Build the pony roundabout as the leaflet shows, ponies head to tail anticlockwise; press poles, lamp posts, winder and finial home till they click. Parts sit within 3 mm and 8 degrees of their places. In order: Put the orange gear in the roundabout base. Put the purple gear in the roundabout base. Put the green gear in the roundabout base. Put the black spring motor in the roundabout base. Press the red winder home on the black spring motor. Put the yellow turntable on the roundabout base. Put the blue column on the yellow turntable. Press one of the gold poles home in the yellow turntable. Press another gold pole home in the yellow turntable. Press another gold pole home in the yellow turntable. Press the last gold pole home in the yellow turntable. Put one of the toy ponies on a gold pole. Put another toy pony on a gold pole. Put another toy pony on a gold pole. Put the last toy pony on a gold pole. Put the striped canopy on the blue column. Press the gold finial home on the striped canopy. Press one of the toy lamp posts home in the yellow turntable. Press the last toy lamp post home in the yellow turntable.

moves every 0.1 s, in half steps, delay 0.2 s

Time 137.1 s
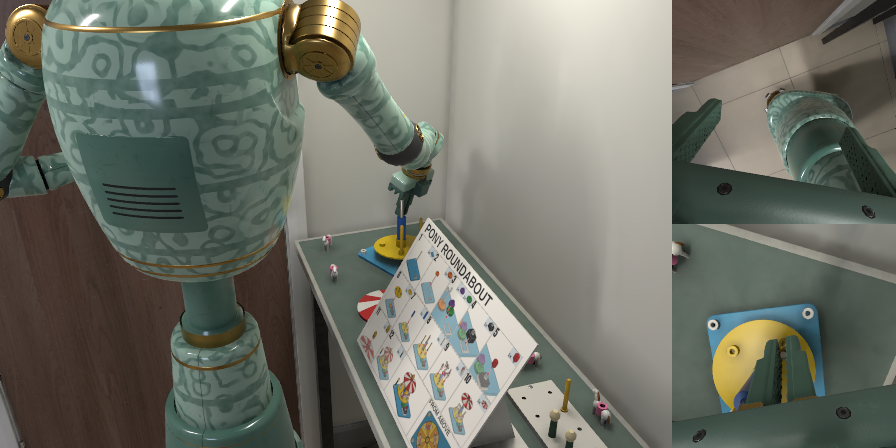C528 R526696632478595523571500570006e520618554 L391677589507598521595500468110e325625540

R499524492
R497528493491500499500
R497532493
R497536493494500501500
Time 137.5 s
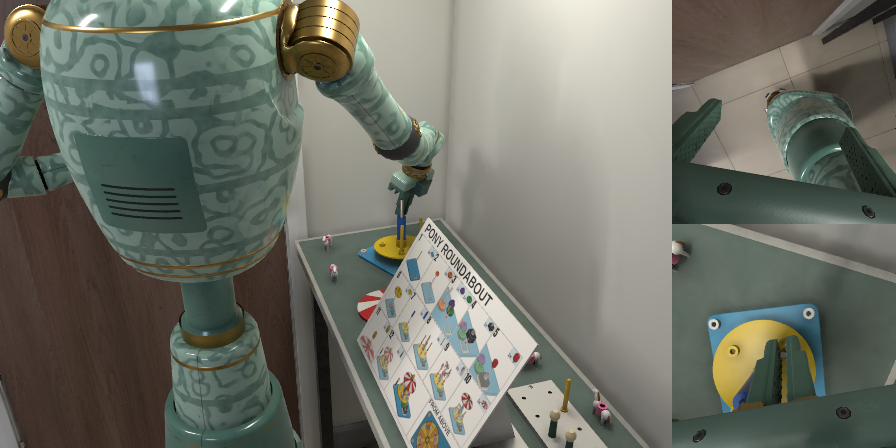C528 R526696632477595521571502571006e519617557 L391677588507598521595500468110e325625540

R503502503500500500500
hold
hold
hold
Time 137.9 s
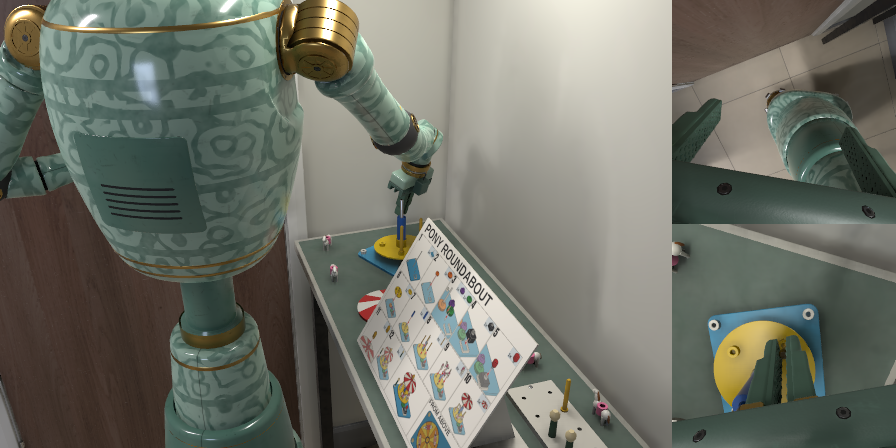C528 R527696633478596519571502571006e519615559 L391678589507598521595500468110e325625540

hold
hold
R500500500
R500496500
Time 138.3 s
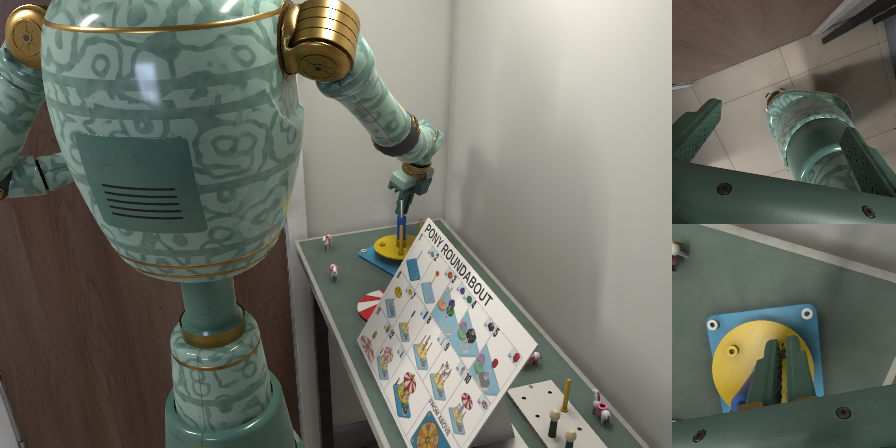C528 R527696633478596519571502571006e519616559 L391677589507598521595500468110e325625540

R500492500
R499490498
R499494498
hold
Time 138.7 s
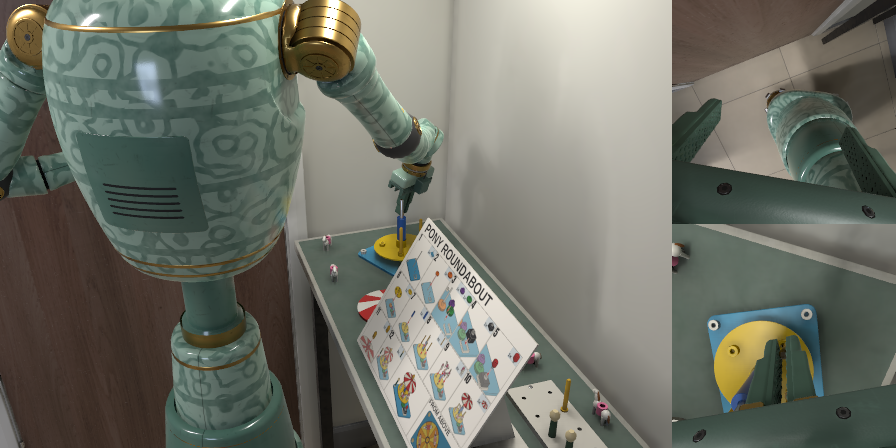C528 R527695633478596519571502571006e519616558 L391677589507598521595500468110e325625540

R500498500
hold
hold
R499494498503500501500
R500490496504500500500
